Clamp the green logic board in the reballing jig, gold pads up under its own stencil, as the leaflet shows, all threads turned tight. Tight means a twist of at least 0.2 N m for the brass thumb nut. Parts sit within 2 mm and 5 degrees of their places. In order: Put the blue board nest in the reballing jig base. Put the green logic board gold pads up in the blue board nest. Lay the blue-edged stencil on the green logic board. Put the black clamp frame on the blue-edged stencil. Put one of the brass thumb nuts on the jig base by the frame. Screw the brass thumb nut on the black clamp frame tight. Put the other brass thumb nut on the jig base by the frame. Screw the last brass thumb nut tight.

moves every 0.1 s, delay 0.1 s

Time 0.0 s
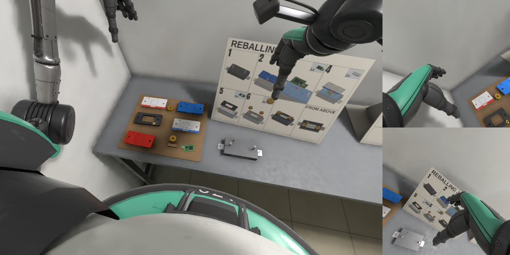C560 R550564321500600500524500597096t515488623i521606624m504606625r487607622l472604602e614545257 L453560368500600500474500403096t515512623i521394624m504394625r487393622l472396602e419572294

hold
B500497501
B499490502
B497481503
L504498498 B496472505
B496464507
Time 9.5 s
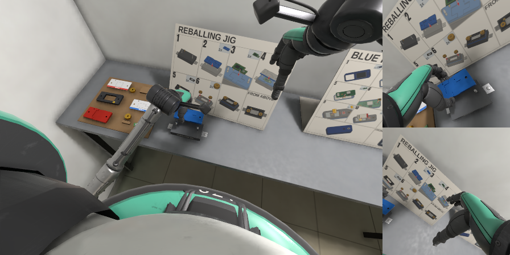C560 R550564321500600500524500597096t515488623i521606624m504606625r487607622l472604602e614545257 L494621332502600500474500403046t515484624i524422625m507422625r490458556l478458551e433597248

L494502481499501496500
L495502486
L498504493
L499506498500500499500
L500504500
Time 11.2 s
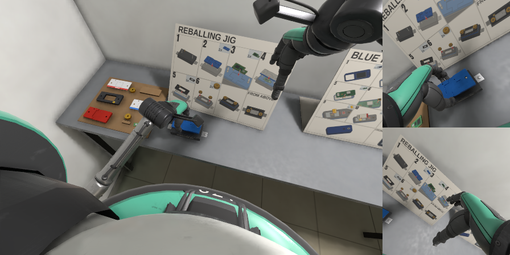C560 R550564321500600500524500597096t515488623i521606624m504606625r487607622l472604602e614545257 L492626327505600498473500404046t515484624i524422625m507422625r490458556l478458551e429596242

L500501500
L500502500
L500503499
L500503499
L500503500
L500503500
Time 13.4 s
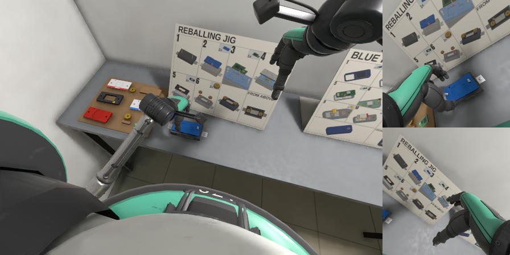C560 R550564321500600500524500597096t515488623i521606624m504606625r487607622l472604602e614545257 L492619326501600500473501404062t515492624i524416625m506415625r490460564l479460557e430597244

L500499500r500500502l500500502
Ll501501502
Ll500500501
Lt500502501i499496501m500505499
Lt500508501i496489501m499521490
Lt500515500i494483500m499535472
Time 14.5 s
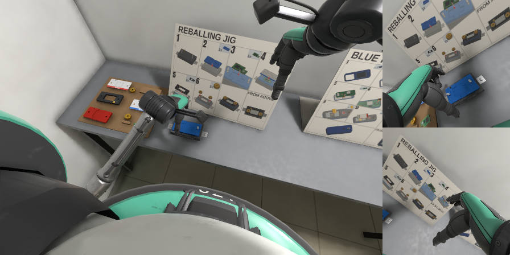C560 R550564321500600500524500597096t515488623i521606624m504606625r487607622l472604602e614545257 L492618326500600500473500404071t515512623i516396624m506456579r490460566l479461559e431597244

L499500500500502500500t500497501i499503501
L495499501500510500500t500492501i499508501
L490499501500519500500t500487501i499512501
L484499501500528500500t500486499i500512498
L481499501500535500500t500489495i500511492
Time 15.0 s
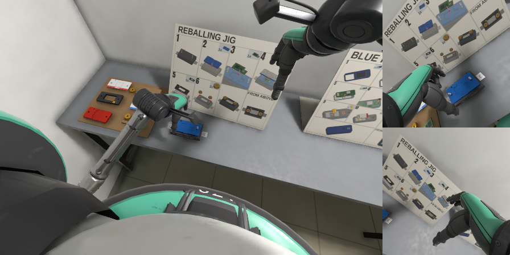C560 R550564321500600500524500597096t515488623i521606624m504606625r487607622l472604602e614545257 L489618327500600500454500411056t515502624i515406626m506456575r490460566l479461559e420594247

L479498501499539500500t500489489i501512485
L478498502499542500500t501489484i501511484
L478498502499543499500t501490487i501510490e468474525
L477498502499543499500t500492492i500503496e479478525
L477498502499543499500t500496497i501503499e488482527
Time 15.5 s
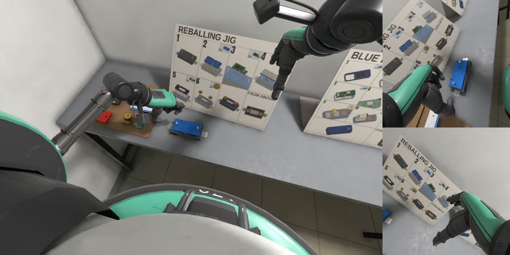C560 R550564321500600500524500597096t515488623i521606624m504606625r487607622l472604602e614545257 L478618327500600501406500466029t516484608i516425608m506456575r490460566l479461559e402581260

L477499502499543499500t500496499i500502500e495486528
L477500502499543500500t501496499i501505499m500500499r500500499
L477501502499543500500t500499500i500502500r500499500
L478501502499543500500t500498500i500504499
L478502501499543500500t500492498i501509497m501500497r500500498l500499498
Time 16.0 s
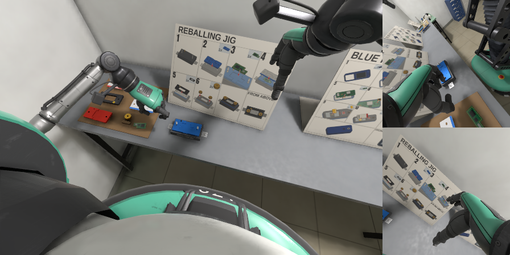C560 R550564321500600500524500597096t515488623i521606624m504606625r487607622l472604602e614546257 L466618328501600501410500544022t516479606i517429607m506456574r490460566l479461559e401574275

L478502501499543501500t500501500i500501500m501500500r500501500l500499500e504482530
L478502502499543501500t500502500i499496501l500500501e499473532
L477502502499542501500t500504501r500500501e498470530
L478504502499540501500e500473524
L481509502499534501500e502480518
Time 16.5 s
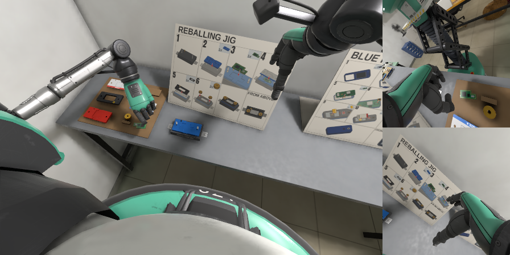C560 R550564321500600500524500597096t515488623i521606624m504606625r487607622l472604602e614545257 L454620329500600500469500595021t516479606i517428607m507456574r490460566l479461560e402561289

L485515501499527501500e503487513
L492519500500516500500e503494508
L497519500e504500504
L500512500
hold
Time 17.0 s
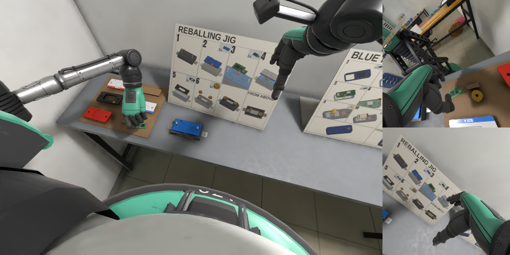C560 R550564321500600500524500597096t515488623i521606624m504606625r487607622l472604602e614545257 L448629329500600499502501600022t516479606i517427607m507456574r490460566l479461560e403558293

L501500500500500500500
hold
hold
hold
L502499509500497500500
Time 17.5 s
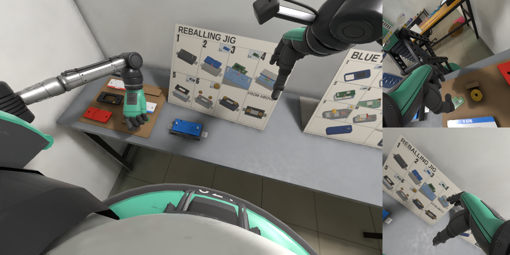C560 R550564321500600500524500597096t515488623i521606624m504606625r487607622l472604602e614546257 L449629329500600499502500600022t516479606i517427607m507456574r490460566l479461560e403559293

L504499517500494500500
L504500518500494500500
L504500514500496500500
L502500508
L500500502501499500500
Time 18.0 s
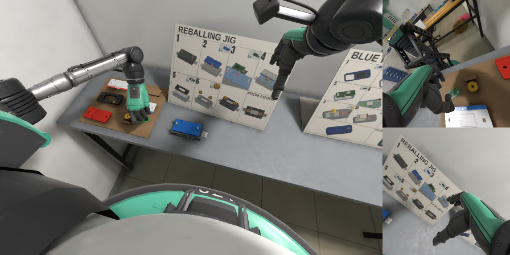C560 R550564321500600500524500597096t515488623i521606624m504606625r487607622l472604602e614545257 L450629337500600499494501600022t516479606i517427607m507456574r490460566l479461560e409560297

hold
hold
hold
L501511502500498500500
L501522503500496500500
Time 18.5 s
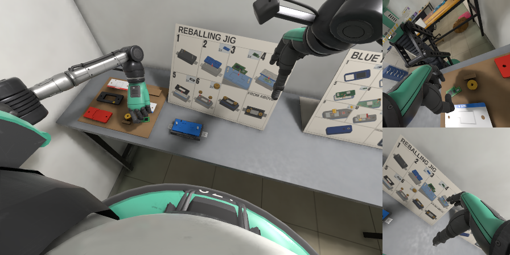C560 R550564321500600500524500597096t515488623i521606624m504606625r487607622l472604602e614545257 L450629337500600500493500600022t516479606i517427607m507456574r490460566l479461560e409560297

L501525501
L500520500500499500500
L501511500
hold
hold
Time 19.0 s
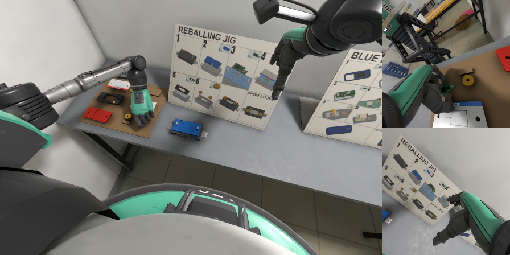C560 R550564322500600500524500597096t515488623i521606624m504606625r487607622l472604602e614546257 L451639338500600500489500599021t517478606i517427607m507456574r490460566l479461560e412563297

hold
Lt500498501i500503500
L500501500t501496501i501505501
Li501505500
Lt501496500i501505500
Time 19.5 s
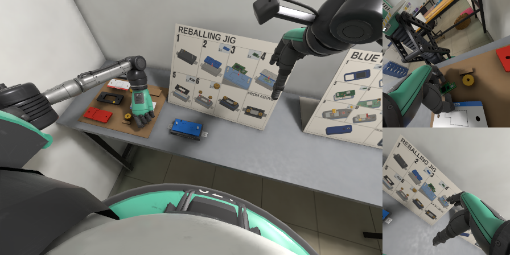C560 R550564322500600500524500597096t515488623i521606624m504606625r487607622l472604602e614546257 L451639338500600501489499599019t517477607i517431608m507456574r490460566l479461560e412563297

Li500505500
Lt500497500i500505500
Lt500497500i500505500
Lt500496500i501505500
Lt500495500i501505500
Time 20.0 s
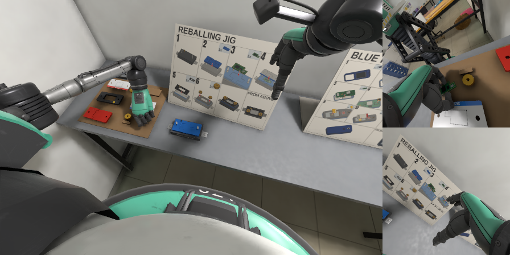C560 R550564321500600500524500597096t515488623i521606624m504606625r487607622l472604602e614546257 L451639338500600500489500599012t517474607i518438608m507456574r490460566l479461560e412563297

Lt500495500i500505500
Lt500495500i500505500
L500500499t500495500i500505500
L500497499t500496500i500505500
L500494500t500496500i500504500
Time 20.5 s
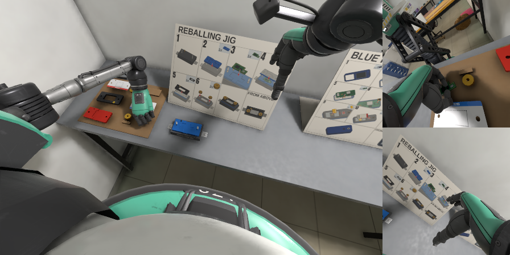C560 R550564321500600500524500597096t515488623i521606624m504606625r487607622l472604602e614546257 L451639338500600500490500599002t517467607i519446608m507456574r490460566l479461560e412563297

L500490500t500496499
L499486500t500496499
L499478500t500496500
L502470499500498500500t500496500
L508467498500487500500t500496500
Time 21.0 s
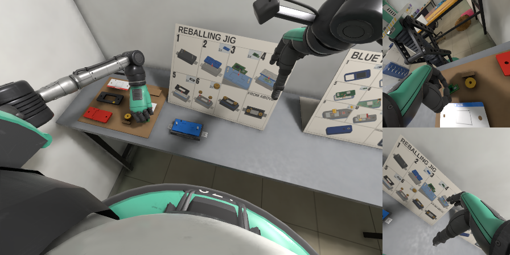C560 R550564321500600500524500597096t515488623i521606624m504606625r487607622l472604602e614545257 L451630338500600500489500599000t517462607i519448608m507456574r490460566l479461560e409560297

L514470497500475500500t500500499i500501499e486491495
L519481497500466500500t501498498i501504498m499500499r500500499l500500499e485494491
L523492497500460500500m500500497r500500497l500500498e484498487
L525498496500457499500t501497498i501504498l501500497
L526499495500457499500t500498499i500502499m500500497r500500497
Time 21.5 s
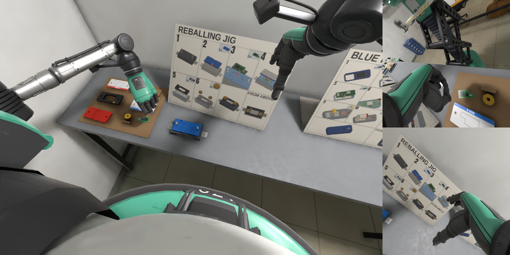C560 R550564321500600500524500597096t515488623i521606624m504606625r487607622l472604602e614546257 L460619336499600500438499578000t518461606i520449608m506456572r490460564l479461558e400558291

L525499495500457499500m500500497r500499498l500499498
L525499496501456499500r500499498l500499498
L525500496501456499500
L525501496501457499500
L524502496501457500500
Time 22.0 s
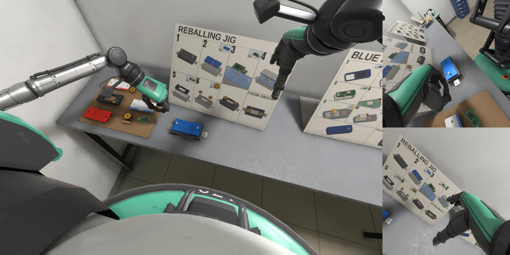C560 R550563321500600500524500597096t515488623i521606624m504606625r487607622l472604602e614545257 L474619334499600500400499509000t517461606i519449608m507456569r490459561l479460555e391555282

L525502496501458500500e496505489
L526502496502458499500e505523486
L526502496502457499500e513535486
L525503497502457500500i500501499e522541489
L524502497502458500500t500499499e532545491
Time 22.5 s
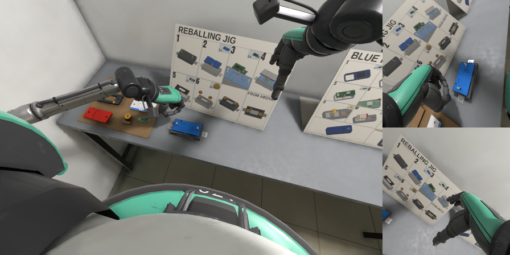C560 R550564321500600500524500597096t515488623i521606624m504606625r487607622l472604602e614546257 L487620332500600499423499436000t517461606i519449608m507456568r490459561l479460555e396567276

L522502498502461500500e537543491
L519505498502467500500e538537493
L513512498502477500500
L507517498501487501500
L503512499
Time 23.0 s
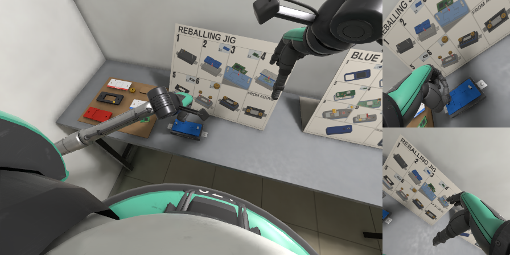C560 R550564321500600500524500597096t515488623i521606624m504606625r487607622l472604602e614545257 L496623330501600500470501405000t517461606i519449608m507456568r490459561l479460555e411583272

hold
L500501500500500500500
Lt500498499
L500499500t500498500
L499488500500502500500t501504505i499495506m500500501
L496476500500507500500t499520515i497477515m500500502r500500502l500500502
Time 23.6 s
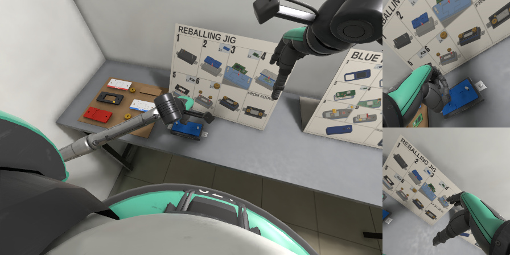C560 R550564321500600500524500597096t515488623i521606624m504606625r487607622l472604602e614545257 L497625330500600500472500404000t517461606i519449608m507456568r490459561l479460555e412583272

L489478500500519500500t495532517i495463516m499499503l500500503
L482486501499531501500t500530512i497468510m500500502
L477493501499539501500t500519505i499479503m500501504r500500502
L475496501499543500500t500510501l500500501
L475497501499543499500r500500502
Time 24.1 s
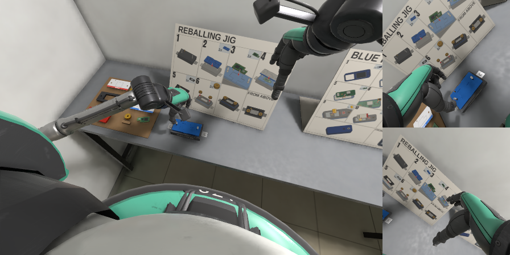C560 R550564321500600500524500597096t515488623i521606624m504606625r487607622l472604602e614545257 L489617330499600500430499429047t516495624i515409625m506456573r491459564l479460558e394565276

L476497502499542499500t499502500l500501501
L475497502499542499500r500500502
L475497502498543499500
L475498502498544499500
L475499502499544499500
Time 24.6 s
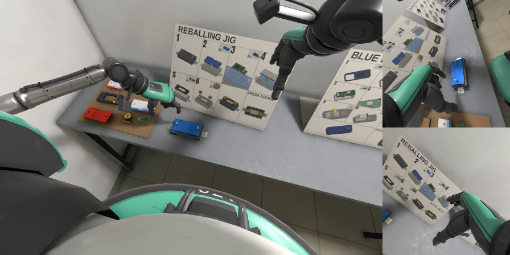C560 R550564321500600500524500597096t515488623i521606624m504606625r487607622l472604602e614545257 L475616331499600500400499500051t515499624i515407625m506457574r491459566l478461559e391556280

L475500501499544499500
L475500501499544500500
L475501501499544501500
L475502501499544501500
L475503502499544501500
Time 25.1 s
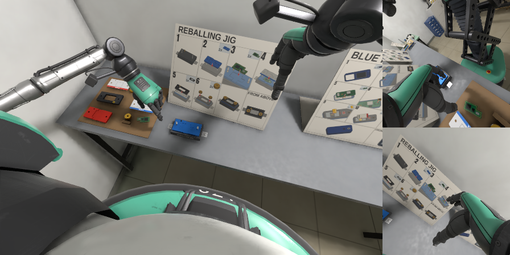C560 R550564321500600500524500597096t515488623i521606624m504606625r487607622l472604602e614545257 L462616332501600501431500573051t515499624i515407625m506457574r491459566l478461559e399559288

L476504502499542501500
L480512501499535501500e511496514
L485523500499526501500e508496511
L491526501500515501500e508501506
L497524500
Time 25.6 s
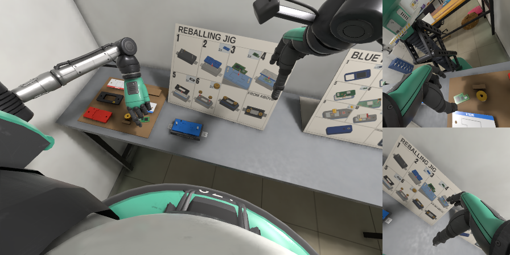C560 R550564321500600500524500597096t515488623i521606624m504606625r487607622l472604602e614545257 L451624332501600500488501599051t515499624i515407625m506457574r491459566l478461559e404559294

L500515500
hold
hold
hold
hold
L500508498
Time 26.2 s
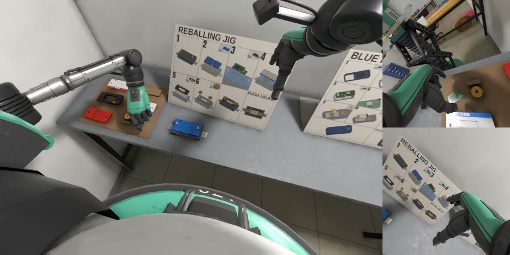C560 R550564322500600500524500597096t515488623i521606624m504606625r487607622l472604602e614546257 L451629333500600500490500599051t515499624i515407625m506457574r491459566l478461559e406560294

L501515497
L501514498
L501509499
L501505495
L501502491
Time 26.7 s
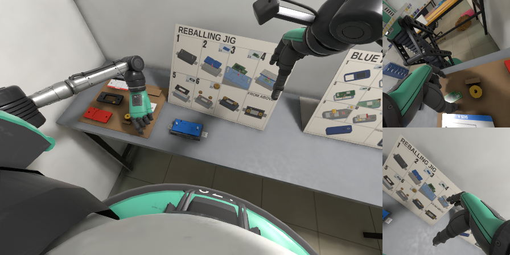C560 R550564321500600500524500597096t515488623i521606624m504606625r487607622l472604602e614546257 L451635332500600500489500599051t515499624i515407625m506457574r491459566l478461559e407562293

L501500490500500500500
L501501489
L500500490
L500500491
L501500494
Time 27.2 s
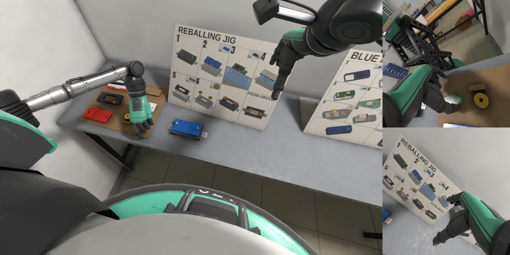C560 R550564322500600500524500597096t515488623i521606624m504606625r487607622l472604602e614546257 L452635326500600500490500599052t515500624i515408625m506457574r491459566l478461559e404562291

hold
Lt500498500
hold
L500498501t500496500i500503499
L499489504500501500500t500494496i500509490
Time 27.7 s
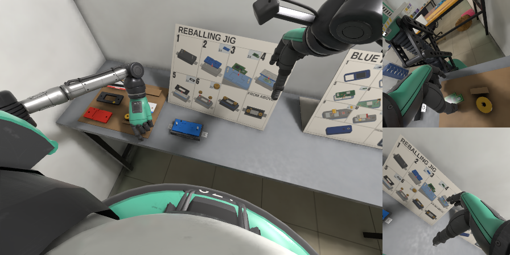C560 R550564321500600500524500597096t515488623i521606624m504606625r487607622l472604602e614546257 L452635325500600500489500599051t515498624i515408625m506457574r491459566l478461559e403562291

L498480510500503500500t501490489i501513482
L498484516500504500500t501488483i501511484
L498494519499504500500t501491486i501509491
L499499513499503500500t500492492i500504498
Lt500497497i501504500
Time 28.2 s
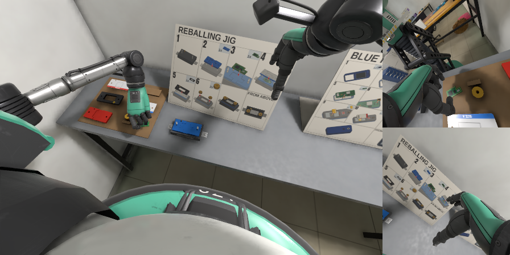C560 R550564321500600500524500597096t515488623i521606624m504606625r487607622l472604602e614546257 L451629333501600499495501600027t516483607i516426607m506457574r491459566l478461559e407561295

Lt500496499i500502500
Lt500496499i500504499m500500499r500500499
L499502499t500499500i500501500m500499500
L500512499t500498500i500504499
L501522499t501493498i501508497m500500497r499500497l501499498
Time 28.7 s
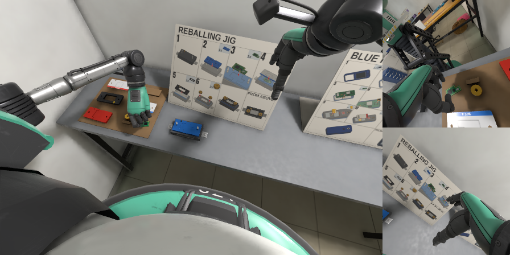C560 R550564322500600500524500597096t515488623i521606624m504606625r487607622l472604602e614546257 L451632333500600499496501600021t516479606i517429607m506456574r491459566l478461559e407562295

L501524499t501500500i500500501m500501500r499500500l501500500
L500520500i499496501m500500501l500500501
L500511500t500504501i499494502r500500502
hold
hold
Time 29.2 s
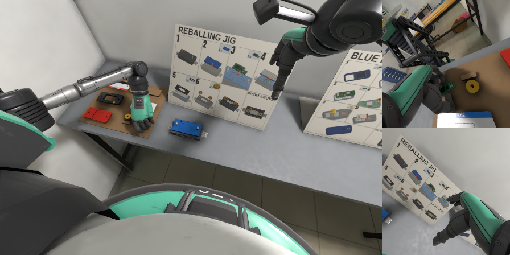C560 R550564322500600500524500597096t515488623i521606624m504606625r487607622l472604602e614546257 L451640332500600499496501600021t517479606i517429607m506456574r490459566l478461560e410564295

L500501500t500498501i500502501
Lt500496501i500504501
hold
L500502500t500495500i500505500
Li500505500
hold
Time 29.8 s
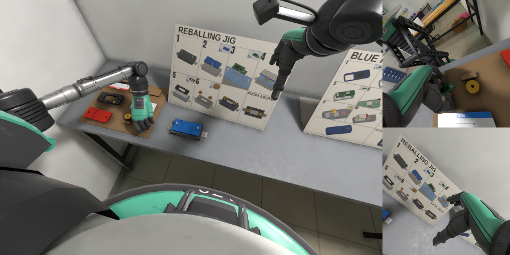C560 R550564322500600500524500597096t515488623i521606624m504606625r487607622l472604602e614546257 L451640333500600499496501600015t517475607i517433608m506456574r490459566l478461560e410564295

Li500505500
Lt501497500i501505500
Lt501497500
Lt500499500i500501500
Lt500498499i500502499m500500499r500500499l501500499
Lt500496498i500504498m500500497r500500497l501500497
L500499499
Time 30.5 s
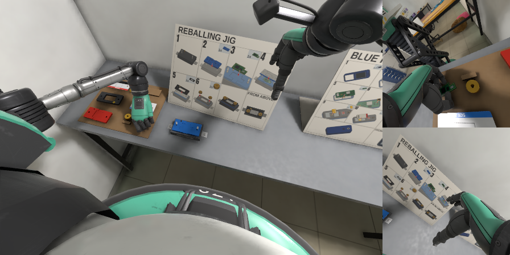C560 R550564322500600500524500597096t515488623i521606624m504606625r487607622l472604602e614546257 L451640333500600500496500600012t517473607i518436608m506456574r490459566l479461559e410564295

L500495499m500500497r500500497
L500490500m500500497r500500497l501500497
L500485500
L500476500m500500497r500500497
L501469500500497500500m500500497r500500497l500499498
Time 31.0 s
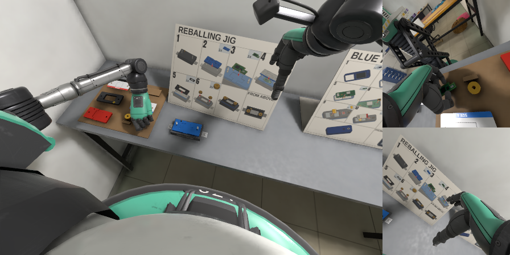C560 R550564321500600500524500597096t515488623i521606624m504606625r487607622l472604602e614546257 L451635332500600499496501600011t518472607i518436608m507456569r490460561l479461555e408562294

L507466499500487500500e488488499
L514468499500475500500i501506498m500500497r500499498
L520479499500465500500l500499499
L523491498500459500500
L524498498500456500500
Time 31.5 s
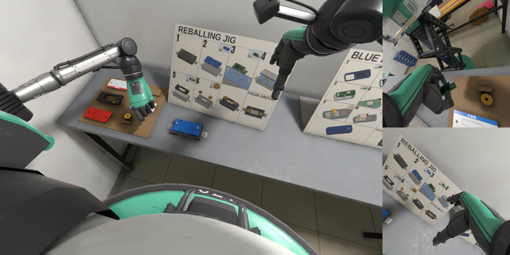C560 R550564321500600500524500597096t515488623i521606624m504606625r487607622l472604602e614545257 L458620332500600500456500590011t518472607i517436608m507456565r490459558l479459553e401558291

L525499499500455499500t499498499r499499499
L525499499501456499500
L525499499501456499500e481490483
L525500499501456499500
L525501499501455499500
